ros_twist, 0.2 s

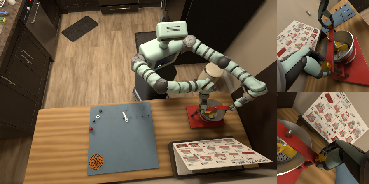R 563 17 211, 0 0 -100, 88 -48 0, 22, tips 12 22 105, 17 57 105, 3 57 105. L 653 224 212, 0 -1 -100, -26 96 -1, 23, tips 13 -22 104, 18 -58 106, 3 -57 105. Base. Camera 665 -517 1207, -38 19 -90, 46 89 -1

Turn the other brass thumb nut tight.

right_twist: {linear: {x: 0.000, y: -0.003, z: -0.002}, angular: {x: 0.03, y: -0.02, z: -0.03}}
right_gripper: {position: 0.007}
right_thumb: {thumb_x: -0.004, thumb_y: 0.003, thumb_z: -0.003}
right_index: {index_x: -0.001, index_y: -0.009, index_z: -0.003}
right_middle: {middle_x: 0.000, middle_y: 0.000, middle_z: 0.000}
left_twist: {linear: {x: 0.003, y: -0.006, z: 0.001}, angular: {x: -0.02, y: 0.01, z: -0.18}}
left_gripper: {position: 0.008}
left_thumb: {thumb_x: -0.001, thumb_y: -0.038, thumb_z: -0.007}
left_index: {index_x: -0.005, index_y: 0.025, index_z: -0.008}
left_middle: {middle_x: 0.000, middle_y: 0.011, middle_z: 0.000}
cmd_vel: {linear: {x: 0.000, y: 0.000}, angular: {z: 0.00}}
